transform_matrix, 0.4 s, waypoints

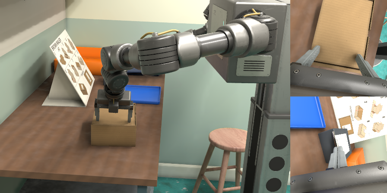R 404 -616 93, 89 14 -44, 45 -6 89, 0. L 503 113 94, 0 -48 -88, -100 5 -3, 100. Base. Camera 520 1539 653, -8 -94 -32, -100 8 4
right matrix: -0.099 0.455 0.885 0.404 0.988 -0.063 0.143 -0.616 0.121 0.888 -0.443 0.093; gripper: 0.000
left matrix: -0.054 -0.999 0.003 0.503 -0.877 0.046 -0.479 0.113 0.478 -0.028 -0.878 0.094; gripper: 0.100
base: 0.000 0.000 0.000

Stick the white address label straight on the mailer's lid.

right matrix: -0.097 0.466 0.880 0.406 0.987 -0.066 0.144 -0.616 0.125 0.883 -0.453 0.089
left matrix: -0.042 -0.999 -0.025 0.502 -0.880 0.049 -0.472 0.113 0.472 0.002 -0.881 0.083
